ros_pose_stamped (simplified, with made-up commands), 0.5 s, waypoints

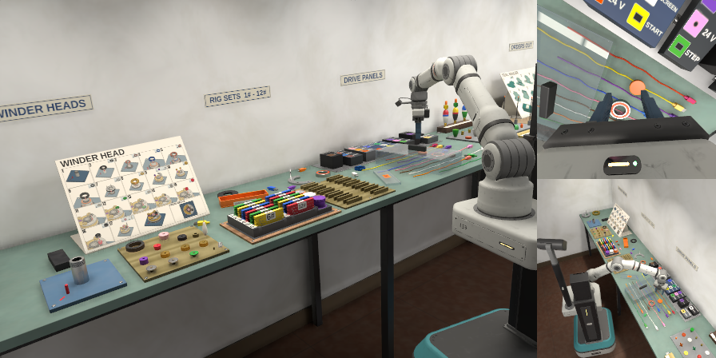R -155 -651 91, 0 0 -100, -67 -74 0, 51. Base. Camera 1124 906 509, -32 -90 -28, -93 35 -8
pose: {position: {x: -0.1550, y: -0.6514, z: 0.0907}, orientation: {x: -0.934, y: 0.357, z: 0.000, w: 0.001}}
gripper: {position: 0.0508}
base: {forward: 0.0000, left: 0.0000, turn_left: 0.000}

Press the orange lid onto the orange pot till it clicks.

pose: {position: {x: -0.1880, y: -0.6589, z: 0.0414}, orientation: {x: -0.944, y: 0.331, z: 0.000, w: 0.000}}
base: {forward: -0.0001, left: 0.0000, turn_left: 0.000}
